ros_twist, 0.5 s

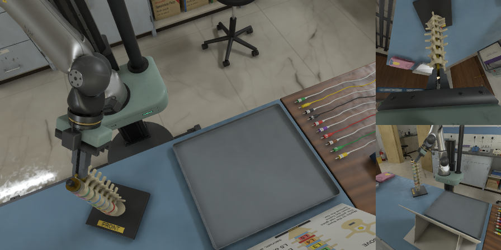R 437 -73 338, 43 -49 -75, 75 66 0, 7. Base. Camera 732 114 904, -47 12 -87, 37 92 -7

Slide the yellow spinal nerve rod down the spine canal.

twist: {linear: {x: -0.001, y: -0.001, z: -0.005}, angular: {x: 0.01, y: 0.01, z: 0.00}}
gripper: {position: 0.000}
cmd_vel: {linear: {x: 0.000, y: 0.000}, angular: {z: 0.000}}
